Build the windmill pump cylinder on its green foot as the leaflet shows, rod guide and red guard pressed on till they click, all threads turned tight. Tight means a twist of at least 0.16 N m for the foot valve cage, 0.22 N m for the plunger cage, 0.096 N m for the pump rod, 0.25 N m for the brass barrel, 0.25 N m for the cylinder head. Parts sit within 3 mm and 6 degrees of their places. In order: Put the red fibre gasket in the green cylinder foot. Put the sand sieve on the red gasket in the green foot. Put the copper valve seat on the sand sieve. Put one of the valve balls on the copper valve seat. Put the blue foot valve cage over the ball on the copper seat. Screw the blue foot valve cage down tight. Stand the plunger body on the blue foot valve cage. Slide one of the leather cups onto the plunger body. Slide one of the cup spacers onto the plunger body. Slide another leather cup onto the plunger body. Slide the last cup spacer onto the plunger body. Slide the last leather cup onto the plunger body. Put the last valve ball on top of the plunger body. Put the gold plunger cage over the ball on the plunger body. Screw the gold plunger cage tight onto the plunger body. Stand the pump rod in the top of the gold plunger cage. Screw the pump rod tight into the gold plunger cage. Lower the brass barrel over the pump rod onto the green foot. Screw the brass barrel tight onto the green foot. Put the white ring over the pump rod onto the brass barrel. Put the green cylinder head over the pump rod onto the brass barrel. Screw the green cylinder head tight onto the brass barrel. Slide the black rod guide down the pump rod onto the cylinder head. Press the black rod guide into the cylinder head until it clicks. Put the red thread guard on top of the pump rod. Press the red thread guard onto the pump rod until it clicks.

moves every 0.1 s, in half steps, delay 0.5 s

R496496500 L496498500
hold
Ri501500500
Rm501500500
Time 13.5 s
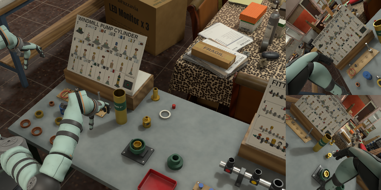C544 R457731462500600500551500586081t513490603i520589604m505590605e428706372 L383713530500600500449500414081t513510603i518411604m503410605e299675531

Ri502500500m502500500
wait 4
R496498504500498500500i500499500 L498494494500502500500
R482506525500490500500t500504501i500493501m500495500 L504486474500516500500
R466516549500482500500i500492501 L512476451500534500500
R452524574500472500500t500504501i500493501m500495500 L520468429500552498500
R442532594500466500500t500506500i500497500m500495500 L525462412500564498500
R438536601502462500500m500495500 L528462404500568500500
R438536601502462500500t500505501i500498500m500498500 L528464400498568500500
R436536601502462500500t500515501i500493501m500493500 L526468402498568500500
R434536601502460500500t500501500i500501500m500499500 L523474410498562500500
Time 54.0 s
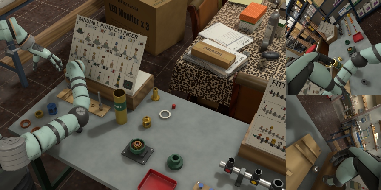C544 R409786578522594526424500564036t513515604i520563606m505563605e430751482 L405702503500600500400500502081t513510603i518411604m503410605e321687532

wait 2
R498520498
R498544496
R498546496
R498536498
R498526498
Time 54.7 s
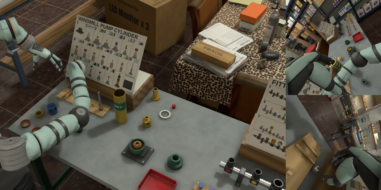C544 R409786578522594526424500565036t513515604i520563606m505563605e431752482 L405702503500600500400500502081t513510603i518411604m503410605e321687532

R496518498
hold
R498498498
hold
hold
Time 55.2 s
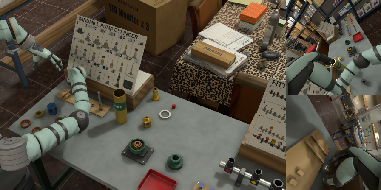C544 R409796578522594526424500565036t513515604i520563606m505563605e430757481 L405702503500600500400500502081t513510603i518411604m503410605e321687532

Rt499505500i500494500m500494500
Rt499511500i500488500m500489500
Rt500512500i500487500m500488500
Rt500510500i500493499m500494499
Rt500499500
Rt501502499i499496499m500499499
Rt501505498i499495499m500497499
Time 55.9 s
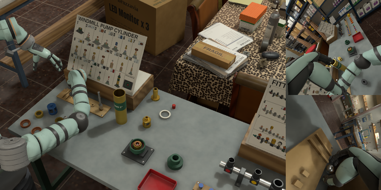C544 R409798578522594526424500565034t513516604i520563606m505562605e429758481 L405702503500600500400500502081t513510603i518411604m503410605e321687532

Rt501507498i499496499m500498499
R498492498t501507498i499495499m500497499
R498480498
R498462498t500505499i499496499m500498500
R498446498m500499500
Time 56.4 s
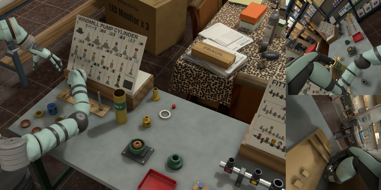C544 R409798578522594526424500565018t512523605i520553605m505553605e429758481 L405702503500600500400500502081t513510603i518411604m503410605e321687532

R496438496
R494440494500502500500
R493450485500504500500t501505499
R494462471500508500500
R506466446500514500500e545482461
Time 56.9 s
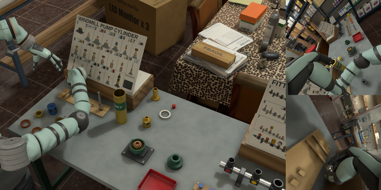C544 R409795578522594526424500565016t513524604i520553606m505552605e430756481 L405702503500600500400500502081t513510603i518411604m503410605e321687532

R525466414500522500500t501506499i500496499
R545468393500528500500t501507499m500498500
R557472390498528502500t501507498m500498499
R565480391498528502500
R569486395498530500500
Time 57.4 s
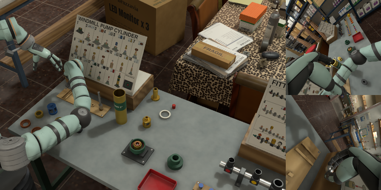C544 R408781574523594525426500567017t512523604i520553606m505552605e434750479 L405702503500600500400500502081t513510603i518411604m503410605e321687532

R570488397498530500500i499495499
R572488397498528502500
R574490398498528502500
R576494400496530500500
R578494402496530500500
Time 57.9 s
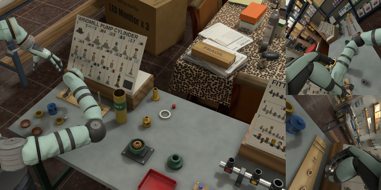C544 R421774547529594520445499583016t512524604i521553606m505552605e453744454 L405702503500600500400500502081t513510603i518411604m503410605e321687532

R582494402498530500500
R584498404498530500500
R584498406498530500500
R586500408498530500500t501505499
R587502411500530500500i499496498m500499500
